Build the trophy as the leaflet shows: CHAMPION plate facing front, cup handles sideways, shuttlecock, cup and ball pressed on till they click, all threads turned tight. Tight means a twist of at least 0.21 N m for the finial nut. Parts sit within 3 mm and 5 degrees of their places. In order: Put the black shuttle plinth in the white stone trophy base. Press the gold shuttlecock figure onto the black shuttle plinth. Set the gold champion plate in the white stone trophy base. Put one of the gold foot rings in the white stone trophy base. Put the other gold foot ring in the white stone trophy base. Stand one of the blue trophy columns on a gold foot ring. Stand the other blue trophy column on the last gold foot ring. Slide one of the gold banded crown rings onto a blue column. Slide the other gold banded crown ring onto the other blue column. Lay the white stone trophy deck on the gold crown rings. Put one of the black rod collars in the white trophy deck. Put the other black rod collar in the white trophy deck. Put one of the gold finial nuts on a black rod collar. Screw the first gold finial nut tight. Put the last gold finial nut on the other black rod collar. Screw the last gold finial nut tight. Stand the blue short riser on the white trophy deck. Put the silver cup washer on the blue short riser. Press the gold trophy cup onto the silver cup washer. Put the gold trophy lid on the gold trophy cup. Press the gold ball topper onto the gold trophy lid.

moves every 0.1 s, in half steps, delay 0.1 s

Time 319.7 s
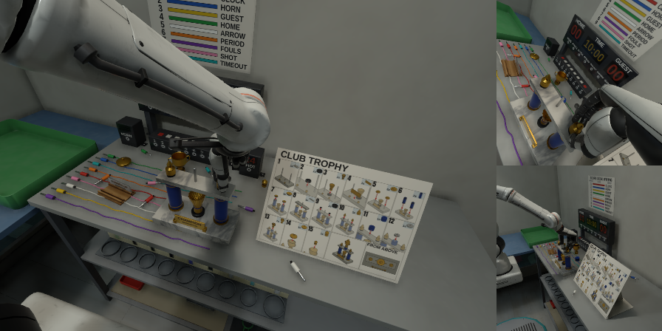C538 R493610369500600501484499599022t521544677i534587678m509587678r486557594l469556585e448495267

R501500497500504500500t501507498i499496499m500497499r500500498l501500498
R499500496498522501500t502517495i499491498m500493497r500500496l501500496
R499500496498540501500t501518494i498490497m500492496r500500496
R499500496499546498500t502518495i498490497m499491496r500500496l501501496
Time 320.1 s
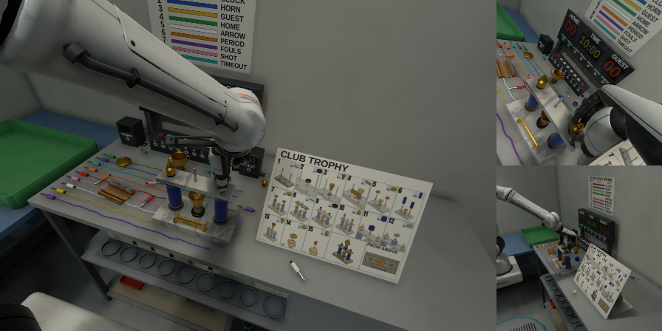C538 R493610369499600500495500600019t521547676i534587678m509586678r486557591l470556582e447495265

R499500498501540497500t504519494i498489497m499490496r500500496l501501496
R499498498501534497500t506521493i498488496m499488495r500500496
R501498497499532498500t508523493i497488496r500501496l500501497
R501498497499532498500r500501496l500501497
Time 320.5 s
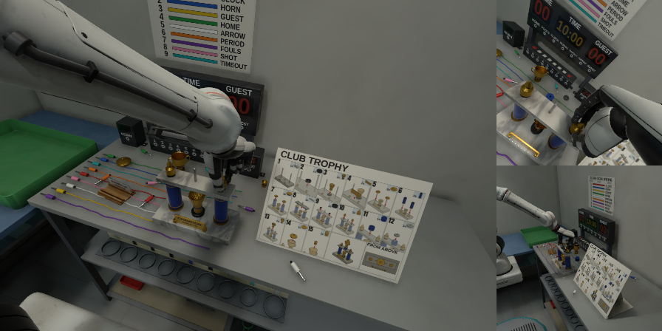C538 R492610369499600500525500597016t516549675i535585678m508587678r486557586l470557578e443494260

R501498497499528498500t510522493m500487494r500501496l500501497
R501498497499526498500
R503498497499528498500t514522493r499501497l500501497
R503498497500528500500
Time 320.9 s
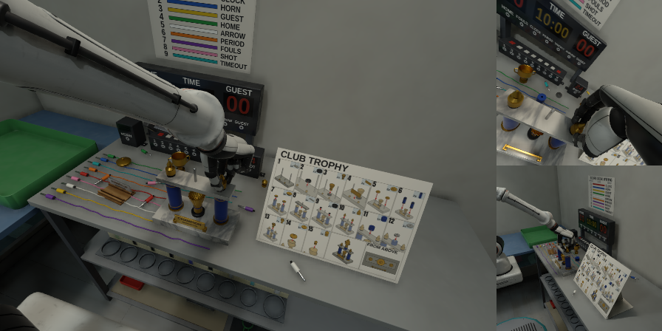C538 R492610369500600500544500590016t513549675i534584677m509588678r486558582l470558574e441494258

R503498497500530500500t516522492m499484493r499502498l500501498
R503498497499532498500
R505498496497532499500t518522492m498484493r500502499
R505498496498532501500
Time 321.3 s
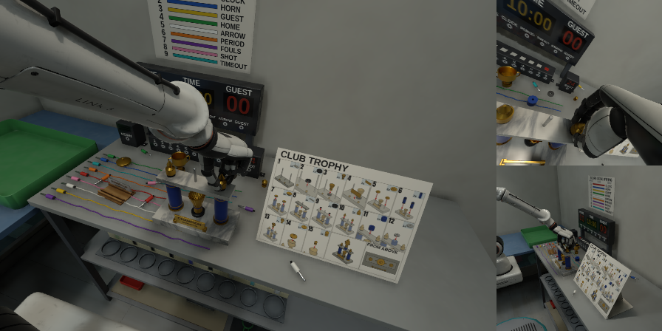C538 R492610369500600501562500579016t514549675i534584677m510589678r486559580l469559572e441494257

R505498496499524498500
R505498496499512498500t519523492i497490496r499501500
hold
Rt521523493i497489496
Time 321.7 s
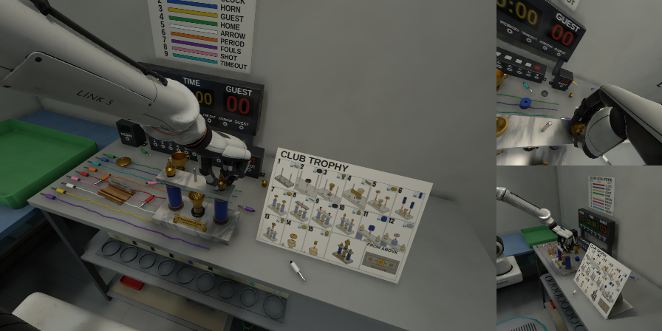C538 R492610369500600500570500571016t514549675i534584677m508587677r486560579l469559572e442494258

Rt516520494i497489496m500490496
R498496501t505509498i499494498m500499499
R498496501t497500500i500499500m500504502
Rt497499499m500505501
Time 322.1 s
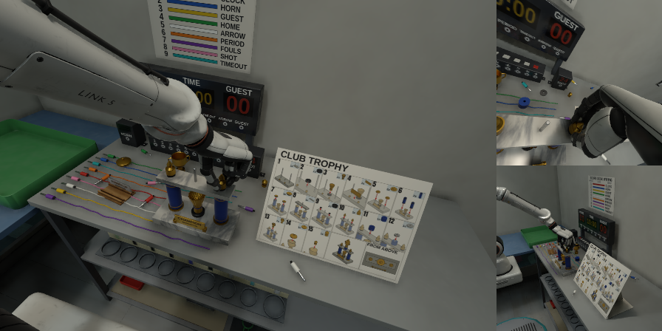C538 R493610369500600500571500570016t517548675i535587678m508584676r485561580l469559572e442494258

R500494500t498498500i500500499m500505501
Ri500501499m500504500
R499496498t501496500i500504499m500505500r500500501l500500501
R499480498t504492500i499509500m500507500r500498506l500499502
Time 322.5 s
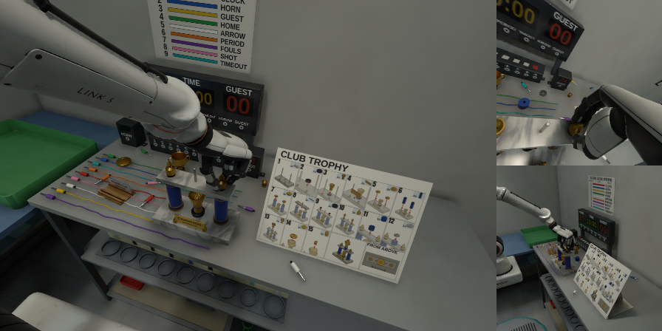C538 R492610369500600500572500570022t514545675i535588677m508590677r485561580l469559572e442494258

R499458498t505492501m501506501r500498505l501497508
R500438500500502500500t505494501i499505501r500498509l501498505
R499428503500504500500t503497501i500502501m501502501r500499507l501498508
R491440521498508501500t502493501i500506501m500507500r500499507l501499506
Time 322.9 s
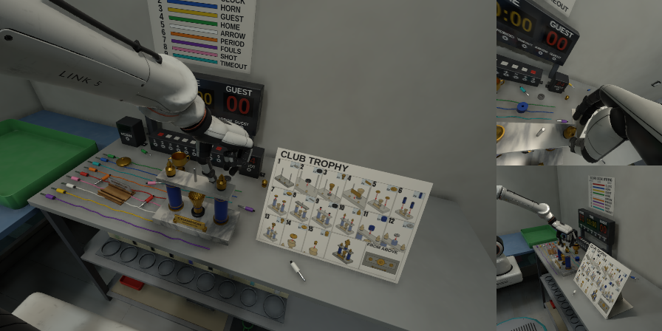C538 R492600369500600501572499569038t519537676i534597678m509596678r486558588l469557579e440494254

R479460545498514501500i500506500r500500503l501498504
R467490569498520501500t501495500r500500502l501500502
R459506585500524500500r500500501
R455520591500526500500
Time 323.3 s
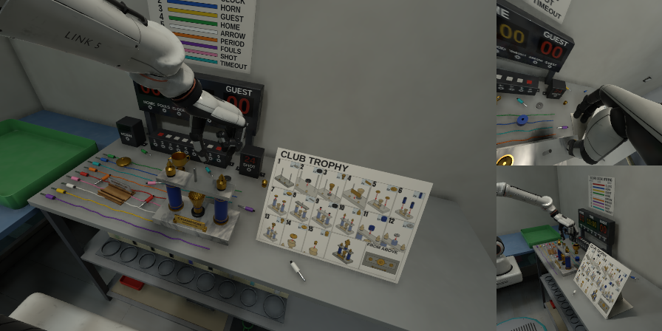C538 R487593380500600500581500559050t521531677i534602678m509603678r486557593l470555584e442494259

R454532594500526500500
R458550584500526500500
R461566576502526499500
R469578562503526501500
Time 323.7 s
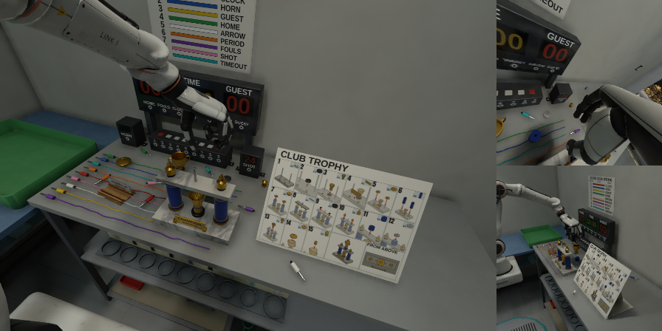C538 R477602400500600499591500541051t521531676i534603678m509603678r486557593l470555584e444498284

R476588548503526501500
R484596535503526501500
R488598524502524499500
R494588513502522499500
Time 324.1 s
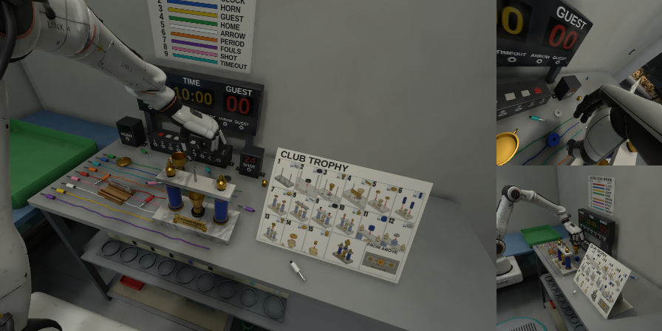C538 R472622411500600499598501521051t521531676i534603678m509603678r486557593l470555584e442507306

R495580504503520501500
R498564501503514501500
R502546499500506500500
R501524497500502500500
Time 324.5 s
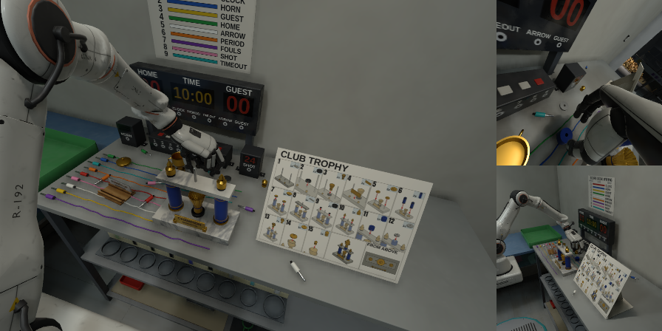C538 R471639412500600500600500508051t521531676i534603678m509603678r486557593l470555584e441516318

hold
R501498497
hold
R501500497
R501516497
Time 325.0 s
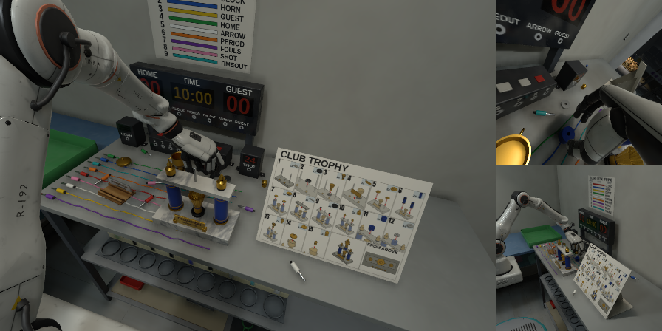C538 R471641412500600500600500508051t521531676i534603678m509603678r486557593l470555584e441518320

R501536497
R501548497
R501546497
R501538497
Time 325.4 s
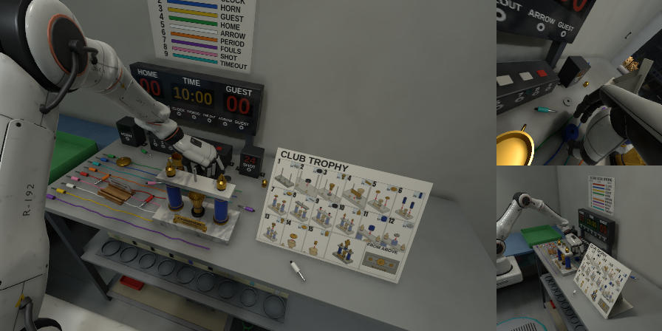C538 R471648412500600500600500508051t521531676i534603678m509603678r486557593l470555584e441521323

R501528497
R501516497
hold
hold
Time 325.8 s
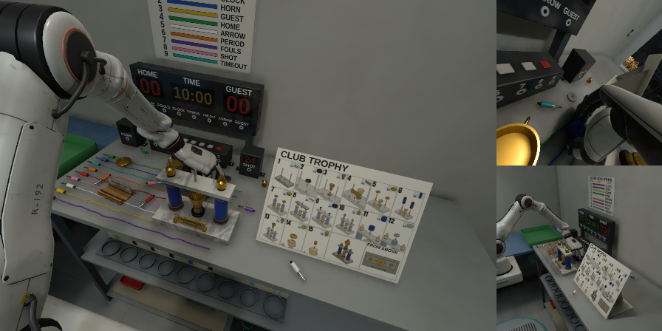C538 R472655412500600500600500508051t521531676i534603678m509603678r486557593l470555584e441524326

R501496497t500502500i500498500m500498500
Rt500505500i500495500m500495500
Ri500495500
Rt500504500i500495500m500495500
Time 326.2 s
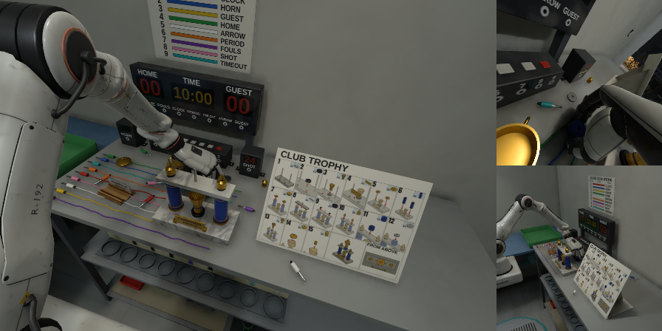C538 R472655412500600500600500508045t521534676i534599678m508600678r486557593l470555584e441524326

Rt500503500i500495500m500495500
Rt500503500i500495500m500495500
Rt500504500i500495500m500495500
Rt500504500i500495500m500495500
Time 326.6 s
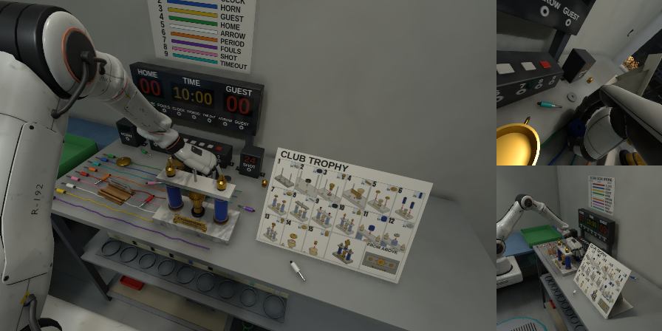C538 R472655412500600500600500508035t521537677i534594678m508594678r486557593l470555584e441524326

Rt500499500i499500500m500495500
Rt500504499i499497499m500498499
Rt501514497i499493498m500495498r500500497l500501498
Rt502520495i499491498m500494497r500500496l501500496
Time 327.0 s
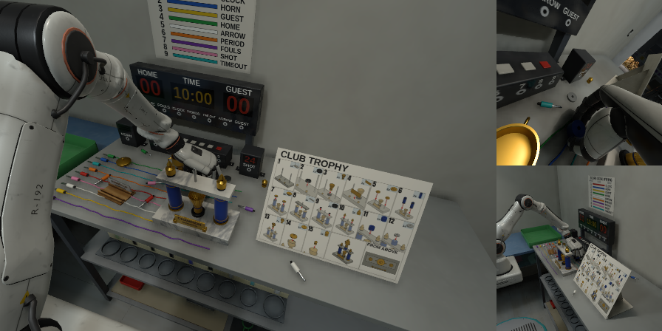C538 R472654412500600500600500508033t521537677i533592678m508591678r486557593l470555584e441524326

R502496499r500500496l501501496
R502478499i499490498m500492497r500500496l501501496
R501456497t501517496i499489497r500501496l501501496
R500432496502498499500r500501496
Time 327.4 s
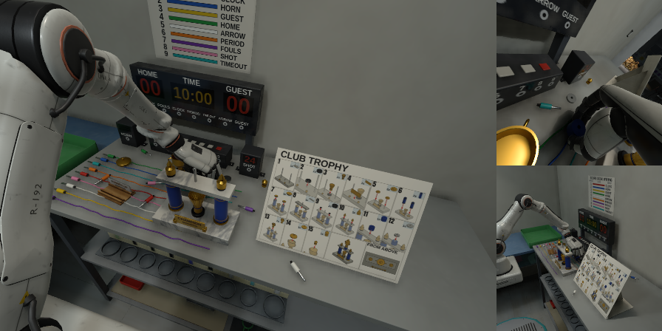C538 R472652413500600500600500508031t522540676i534592679m509591678r486558588l470557579e441523325

R500414496500494500500r500501496l500501497
R502400495498490501500t501519495r500501496l500501497
R503392492498488501500t502521494i498489496m500491496r500501496l500501497
R502392484498488501500t502524493i497487496m499489495r500501496l500501497
